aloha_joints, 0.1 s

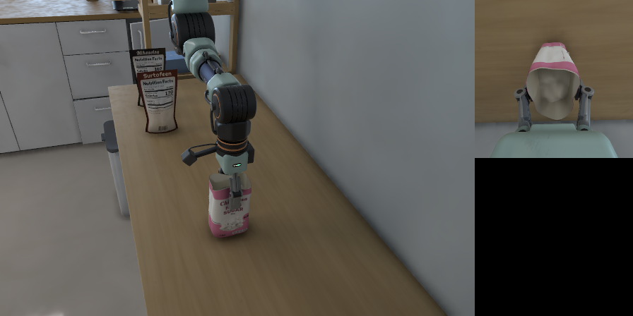R joints -8 11 78 0 -89 91, 402 58 113, 0 0 -100, -99 -13 0, 59. Torso joints 557. Base. Camera 1048 -92 689, -79 20 -58, 21 98 5
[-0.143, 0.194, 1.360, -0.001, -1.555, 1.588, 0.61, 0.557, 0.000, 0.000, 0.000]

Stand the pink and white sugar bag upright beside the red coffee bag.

[-0.117, 0.066, 1.557, -0.001, -1.626, 1.562, 0.57, 0.558, 0.000, 0.000, 0.000]
